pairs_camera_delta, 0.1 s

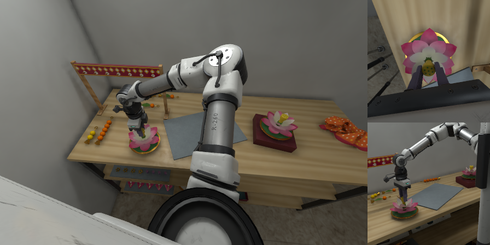R -208 43 699, 0 64 77, 0 -77 64, 30. Base. Camera 662, 0 -64 -77

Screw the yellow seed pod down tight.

position x=+0 y=+0 z=+0 rotation rx=+0.0 ry=+0.1 rz=+0.1 grip=+15 | base forward=+0 left=+0 turn_left=+0.0
